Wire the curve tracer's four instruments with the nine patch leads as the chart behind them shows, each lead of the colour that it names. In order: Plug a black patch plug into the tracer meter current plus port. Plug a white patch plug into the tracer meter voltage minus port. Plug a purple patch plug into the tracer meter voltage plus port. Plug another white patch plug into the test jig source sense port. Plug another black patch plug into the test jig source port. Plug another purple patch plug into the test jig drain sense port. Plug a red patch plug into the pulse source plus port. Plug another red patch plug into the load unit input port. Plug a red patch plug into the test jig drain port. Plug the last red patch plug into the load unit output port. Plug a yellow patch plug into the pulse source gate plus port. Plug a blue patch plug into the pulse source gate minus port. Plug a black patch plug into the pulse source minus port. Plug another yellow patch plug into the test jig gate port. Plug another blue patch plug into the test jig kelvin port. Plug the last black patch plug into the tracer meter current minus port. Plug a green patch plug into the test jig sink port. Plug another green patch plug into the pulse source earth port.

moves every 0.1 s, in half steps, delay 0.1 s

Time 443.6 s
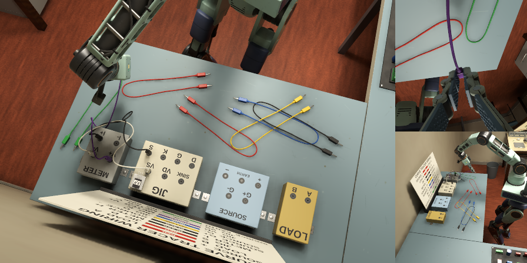C573 R442706363498589546400495505011e503600374

R532476425461508505500
R534484424463506506500
R533490422463506506500
R533496423461506505500
R533496423461506505500
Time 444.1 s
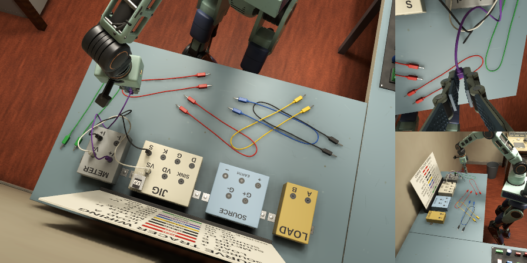C573 R451701342495599513401493514011e510588383

R533496423463506506500
R533498423463508506500
R534498421461506505500
R534498421461506505500
R534500421461506505500
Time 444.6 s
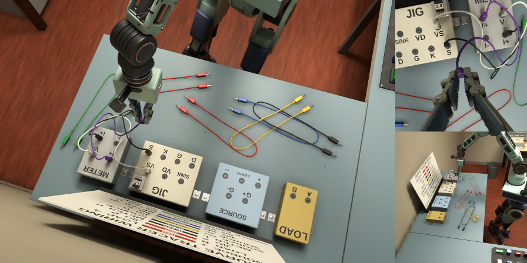C573 R460700321489597479403494523011e514582389

R534502421461506505500
R533506422463506506500
R532512425463506506500
R532524428464506505500
R528540438471504504500
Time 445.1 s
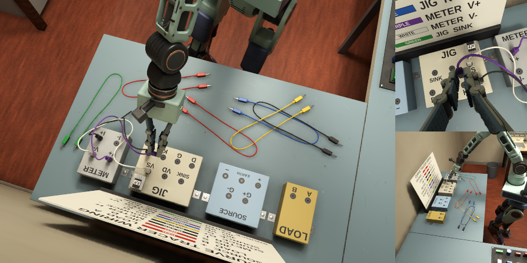C573 R469702300481583448405498530011e511581391

R521550452480502502500
R513550472
R503540492
R500522500
R500508500499500499500
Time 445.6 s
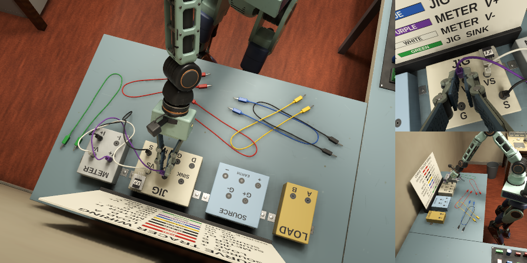C573 R473714291479577439405500532011e495590387

hold
hold
R499512501500500503500e484510501
R497522503e475518499
R499526501499500501500e475522496
